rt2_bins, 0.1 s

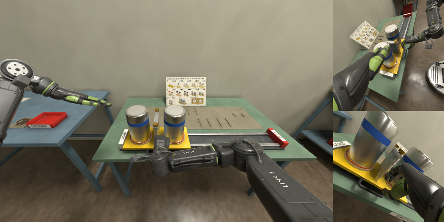R 506 42 116, 42 0 -91, 91 0 42, 27, tips 15 26 124, 24 68 125, 6 68 125, -10 40 66, -21 39 59. L 478 339 339, -19 -15 -97, -64 77 0, 30, tips 55 -104 74, 27 -143 97, 4 -154 102, -18 -145 98, -40 -124 84. Base. Head 0 34. Camera 112 3 623, 82 0 -57, 0 -100 0

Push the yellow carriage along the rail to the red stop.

0 128 128 121 128 128 128 183 128 128 128 128 128 128 128 128 128 128 128 128 128 128 128 128 128 128 128 128 128 176 128 128 128 128 128 128 128 128 128 128 128 128 128 128 128 128 128 128 128 128
